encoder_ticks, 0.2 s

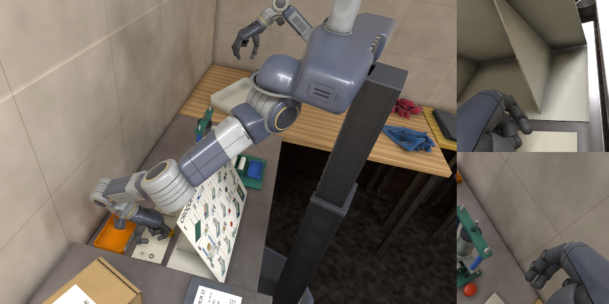R joints 78 71 -57 104 93 -92 -23, 422 -310 1239, 0 0 -100, 71 71 0, 42, tips 15 18 125, 24 76 125, 7 75 125, -10 41 66, -22 39 59. L joints 61 61 -117 49 103 -86 -136, 316 393 856, -16 13 -98, 64 77 -1, 15, tips 17 -26 107, 17 -67 107, 6 -44 74, -10 -40 66, -22 -39 59. Torso joints 756. Base. Camera -123 825 1744, 34 -69 -63, -85 -52 10
2933,2856,1402,3232,3110,1002,1787,42,15,18,125,24,76,125,7,75,125,-10,41,66,-22,39,59,2743,2744,714,2601,3215,1068,501,15,17,-26,107,17,-67,107,6,-44,74,-10,-40,66,-22,-39,59,756,0,0,2048

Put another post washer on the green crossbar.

2934,2854,1401,3232,3110,1003,1786,43,15,18,125,24,76,126,7,75,125,-10,40,65,-21,39,59,2722,2713,707,2509,3201,1078,421,15,17,-26,106,17,-68,107,7,-44,75,-10,-40,66,-21,-39,59,757,0,0,2048
